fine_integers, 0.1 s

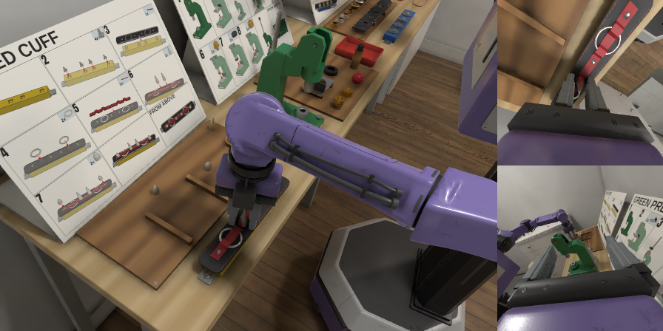R 563 -84 276, 2 100 -7, 98 -3 -22, 94. L 427 483 49, 0 0 -100, -97 -24 0, 24. Camera 303 857 574, 23 -67 -71, -91 -41 10
56309,-8362,27575,-13729,-10818,-10316,9400,42674,48278,4886,24739,-19344,-58,2389

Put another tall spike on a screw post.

56294,-8373,27587,-13729,-10820,-10314,9400,43379,47415,7895,25399,-18467,-55,2989
